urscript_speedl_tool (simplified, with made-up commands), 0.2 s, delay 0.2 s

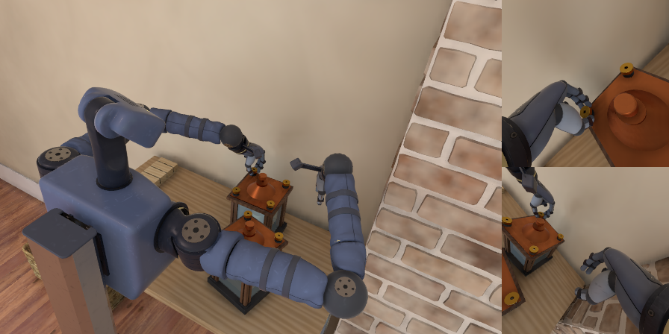R 262 791 920, 1 100 6, 18 -6 98, 37, tips 15 21 125, 23 72 125, 6 73 125, -10 40 66, -21 39 59. L 78 922 1187, 3 100 3, -69 5 -72, 17, tips 17 -31 123, 23 -62 125, 6 -64 124, -9 -40 63, -21 -39 57. Base. Camera 1994, 4 61 79, 100 -7 0

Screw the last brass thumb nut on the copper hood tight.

right: speedl(in_tool([0.000, 0.000, 0.000, 0.00, 0.00, 0.00]), a=5)
right: rq_move(158)
right: set_thumb([0.000, 0.000, 0.000])
right: set_index([0.000, 0.000, 0.000])
right: set_middle([0.000, 0.000, 0.000])
right: set_ring([0.000, 0.000, 0.000])
right: set_little([0.000, 0.000, 0.000])
left: speedl(in_tool([0.000, 0.000, 0.000, -0.01, 0.10, 1.43]), a=5)
left: rq_move(253)
left: set_thumb([-0.007, 0.028, 0.019])
left: set_index([0.002, -0.013, 0.005])
left: set_middle([0.000, -0.013, 0.006])
left: set_ring([-0.002, 0.000, -0.013])
left: set_little([0.000, 0.000, 0.000])
set_base([0.000, 0.000, 0.00])
